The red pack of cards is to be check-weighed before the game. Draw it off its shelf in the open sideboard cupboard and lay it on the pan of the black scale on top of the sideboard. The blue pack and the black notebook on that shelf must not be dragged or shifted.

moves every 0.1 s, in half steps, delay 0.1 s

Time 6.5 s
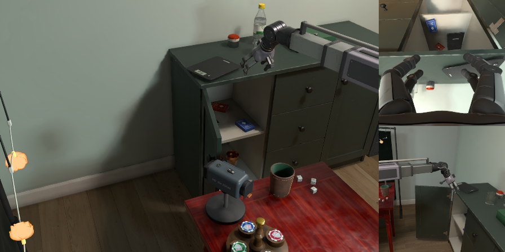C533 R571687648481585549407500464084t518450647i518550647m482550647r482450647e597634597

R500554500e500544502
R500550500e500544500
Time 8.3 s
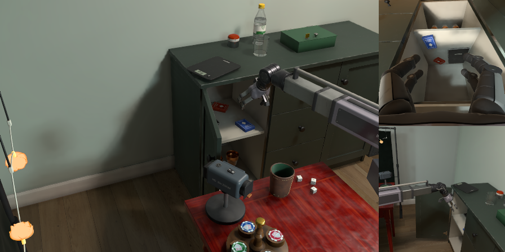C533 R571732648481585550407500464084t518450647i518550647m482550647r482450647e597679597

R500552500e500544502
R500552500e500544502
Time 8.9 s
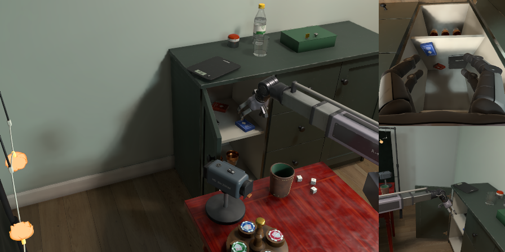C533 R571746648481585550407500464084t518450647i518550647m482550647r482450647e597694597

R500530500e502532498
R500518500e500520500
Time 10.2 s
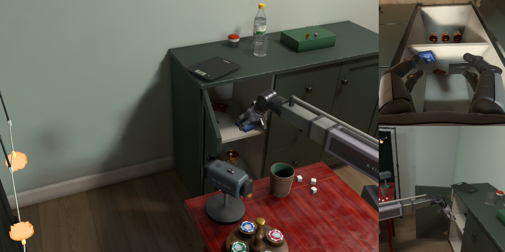C533 R571761648481584551407500464084t518450647i518550647m482550647r482450647e598710597

R500554500e500544504
R500552500e500544502
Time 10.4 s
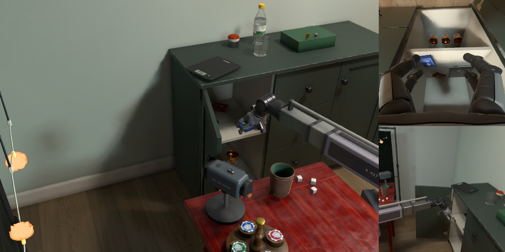C533 R571767648481585550407500464084t518450647i518550647m482550647r482450647e597715597

R500554500e500544502
R500552500e500544502
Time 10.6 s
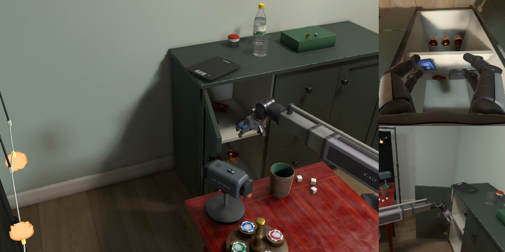C533 R571772648481585550407500464084t518450647i518550647m482550647r482450647e597720597

R500550500e500544500
R500544500e502544496
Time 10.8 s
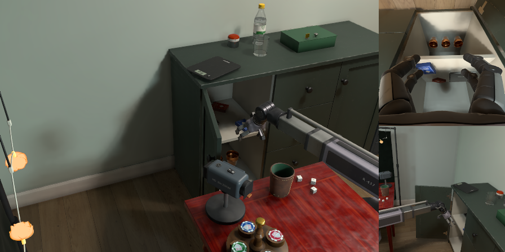C533 R571777648481585550407500464084t518450647i518550647m482550647r482450647e597725597

R500530500e502534494
hold
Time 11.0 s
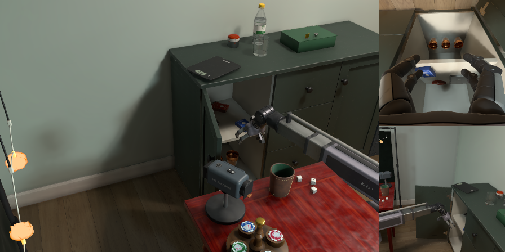C533 R571782648481584550407500464084t518450647i518550647m482550647r482450647e597730597

hold
R498498502t500499500i500501500m500501500r500499500
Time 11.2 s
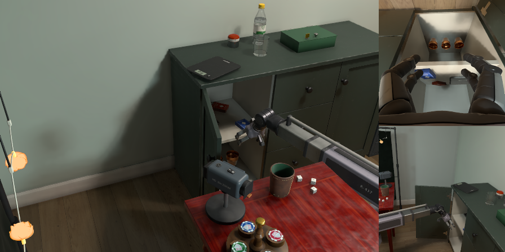C533 R571783648481584551407500464084t518450647i518550647m482550647r482450647e598732597

R494498514500498502500t500495500i500505500m500505500r500495500
R489498532502496502500
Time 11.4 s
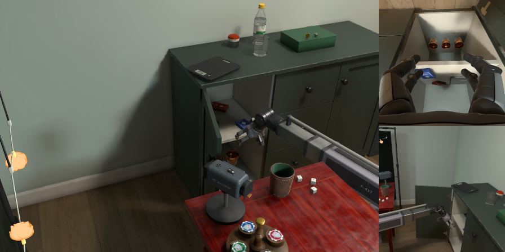C533 R571783649481584551407500464085t518450647i518550647m482550647r482450647e597732597

R479496558504494502500
R470494583506492502500
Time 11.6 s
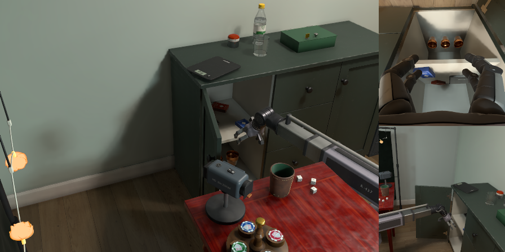C533 R570783652479583551407500463092t518446647i518554647m482554647r482446647e597732600

R466492597506490502500
R466492599506488502500
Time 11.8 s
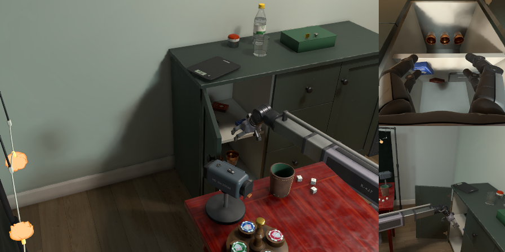C533 R567782661477582552408500460094t518445647i518555647m482555647r482445647e595732608

R466494601504486502500
R468496603502484502500
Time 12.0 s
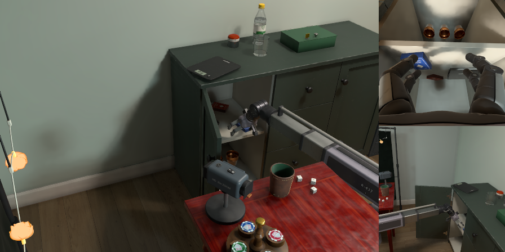C533 R563781671474581553410500456094t518445647i518555647m482555647r482445647e592732618

R468498605502484502500
R468498607500484500500
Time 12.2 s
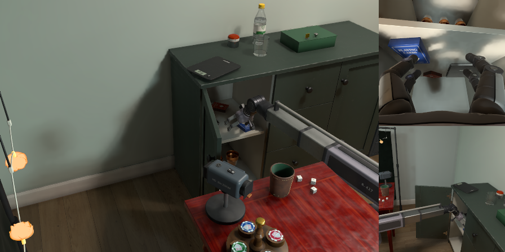C533 R559781682471580552413500451094t518445647i518555647m482555647r482445647e590732629

R468500607500482500500
R468502605500482500500
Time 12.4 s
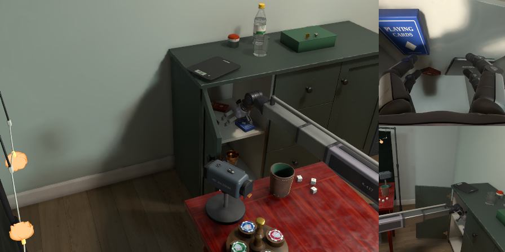C533 R556781694468580550416500445094t518445647i518555647m482555647r482445647e588732641

R470504607498482498500
R470506607496480496500
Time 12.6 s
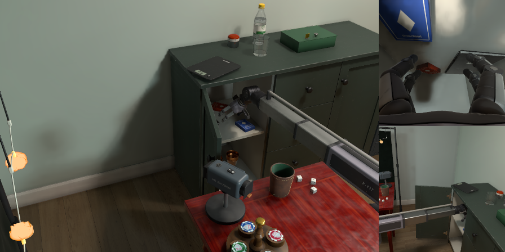C533 R552781705464580547420500440094t518445647i518555647m482555647r482445647e586732654

R472508603496480496500
R476506595496482496500
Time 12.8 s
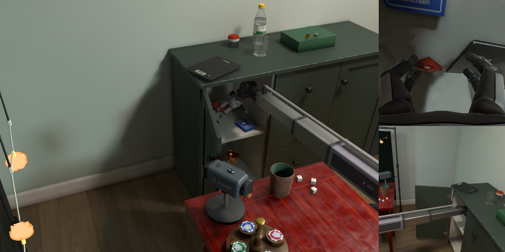C533 R549782717462582543425500434094t518445647i518555647m482555647r482445647e584732668

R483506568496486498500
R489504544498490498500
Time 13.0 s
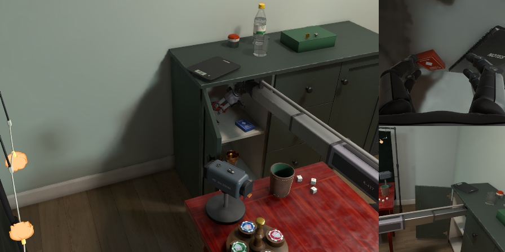C533 R547783727460583539430500429094t518445647i518555647m482555647r482445647e582732681

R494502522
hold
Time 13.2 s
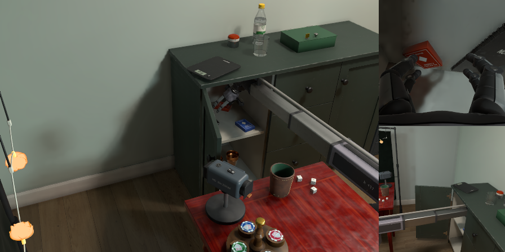C533 R545783732460584537433500426094t518445647i518555647m482555647r482445647e581732687

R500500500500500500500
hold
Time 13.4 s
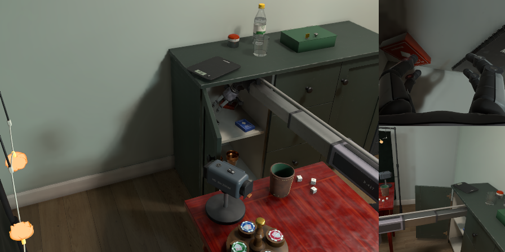C533 R545783733460584536433500426094t518445647i518555647m482555647r482445647e580732688

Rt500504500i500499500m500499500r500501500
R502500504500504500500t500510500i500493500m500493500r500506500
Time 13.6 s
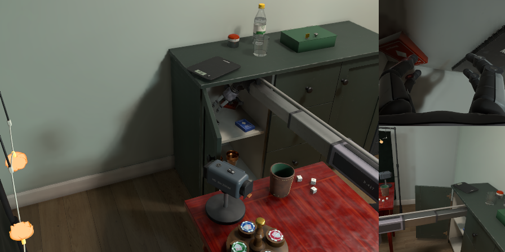C533 R545783733460584536433500426094t518445647i518555647m482555647r482445647e581732688

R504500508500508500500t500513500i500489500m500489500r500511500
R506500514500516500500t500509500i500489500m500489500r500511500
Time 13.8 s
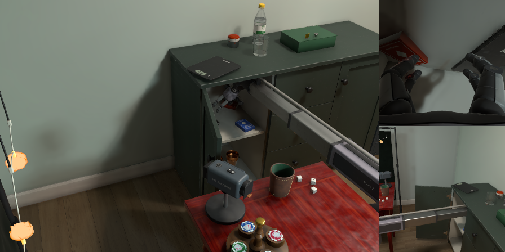C533 R545783734460584537432500426088t518449647i518553647m482553647r482447647e580732688

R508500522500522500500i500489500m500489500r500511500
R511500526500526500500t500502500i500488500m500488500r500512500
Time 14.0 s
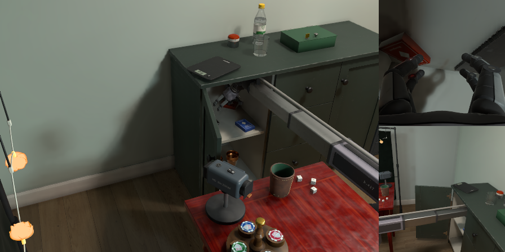C533 R546783735462584539429500430072t518457647i518545647m482546647r482454647e580732689

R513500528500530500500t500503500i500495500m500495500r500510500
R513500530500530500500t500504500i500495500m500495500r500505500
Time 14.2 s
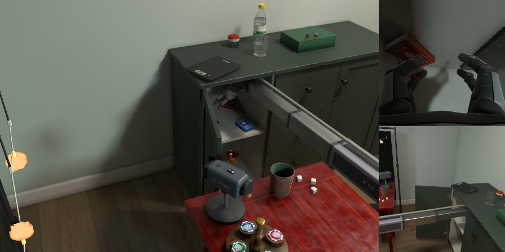C533 R547783738466584542422500437064t518458647i518539647m482539647r482461647e579732689

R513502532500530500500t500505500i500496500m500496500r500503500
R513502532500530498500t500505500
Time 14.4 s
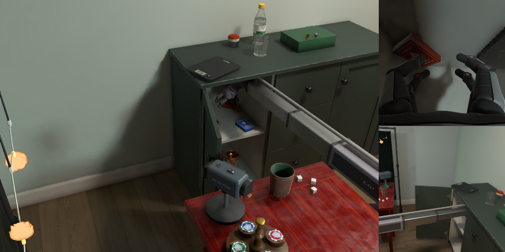C533 R549783741471584546416500446060t518461647i518536647m482536647r482466647e578732691

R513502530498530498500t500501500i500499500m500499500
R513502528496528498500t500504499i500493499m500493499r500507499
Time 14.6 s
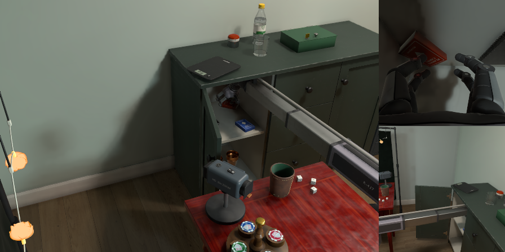C533 R550784745476584549410500456054t518464647i518534647m482534647r482466647e576732692

R513504528496524498500t500503500i500499500m500499500r500500499
R512506524496520498500t500502500i500501500m500501500r500499500
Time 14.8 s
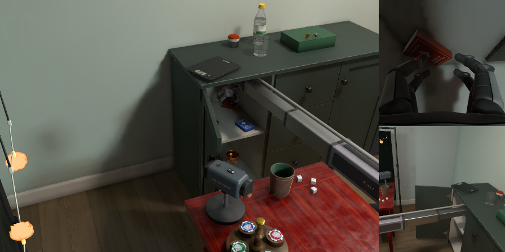C533 R552784748482585550406500466051t518465647i518532647m482532647r482468647e574732695

R512506520494518498500
R508508514494512498500
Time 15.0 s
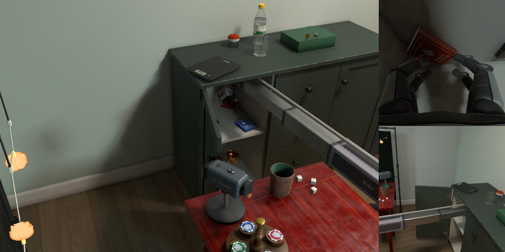C533 R554785751486586549404500474048t518467647i518531647m482531647r482468646e573732698

R504508508492506498500
R502508506492502498500
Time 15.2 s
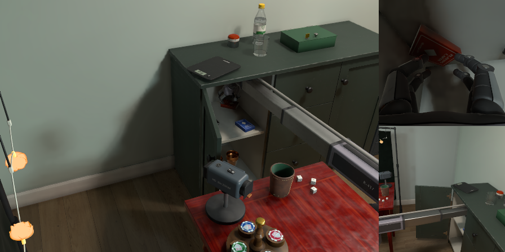C533 R555785752489587548402500478050t518467647i518533646m482533647r482467647e572732700

R502508504494500498500
R500508504
